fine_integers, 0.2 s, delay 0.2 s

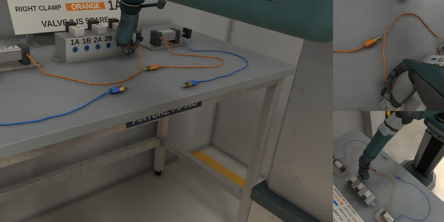R 673 -216 30, 33 -63 -70, -6 73 -68, 0, tips 20 38 105, 20 48 106, 7 44 64. Camera -226 463 358, 66 -62 -43, -65 -76 9
67251,-21554,2997,-2576,26472,-10296,0,1986,3790,10488,2007,4765,10596,665,4418,6408

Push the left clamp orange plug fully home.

66792,-21675,3173,-2476,26515,-10312,18,1945,4883,9921,2221,3797,9878,663,4514,6245
